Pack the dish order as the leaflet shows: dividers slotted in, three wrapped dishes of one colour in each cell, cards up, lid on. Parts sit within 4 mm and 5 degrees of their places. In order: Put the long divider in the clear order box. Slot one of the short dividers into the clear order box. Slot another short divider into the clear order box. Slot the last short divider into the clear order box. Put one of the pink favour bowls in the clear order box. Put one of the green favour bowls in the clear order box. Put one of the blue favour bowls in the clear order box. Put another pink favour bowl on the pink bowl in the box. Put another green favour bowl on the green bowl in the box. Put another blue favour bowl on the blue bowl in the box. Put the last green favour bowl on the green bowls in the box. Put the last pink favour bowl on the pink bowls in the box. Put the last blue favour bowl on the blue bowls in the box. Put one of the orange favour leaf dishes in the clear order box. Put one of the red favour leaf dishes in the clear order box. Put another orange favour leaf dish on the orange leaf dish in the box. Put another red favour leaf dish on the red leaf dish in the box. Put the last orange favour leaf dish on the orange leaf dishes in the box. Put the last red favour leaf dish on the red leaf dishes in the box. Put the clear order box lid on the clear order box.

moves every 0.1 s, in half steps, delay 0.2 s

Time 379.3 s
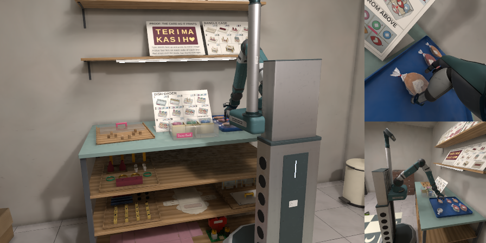C512 R586606721501600502479498598051t515502625i515592625m506544574e605478645

R482470461477500500500
R478484451470500498500
R475490448468498497500
R474492450469498496500
R475494451472500496500
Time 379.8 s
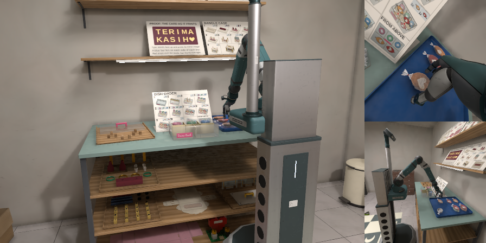C512 R583598713502599487479513597052t515502625i515592625m506544574e605471638

R481496459476500495500
R485496471482500496500
R491498482489500499500
hold
R498500494
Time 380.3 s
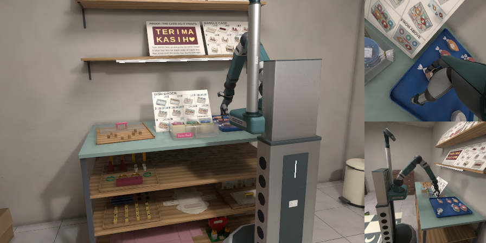C512 R578595701506593465480536591052t515502625i515592625m506544574e602469635

hold
hold
R500510500
R500528500
R500542500
R497548502
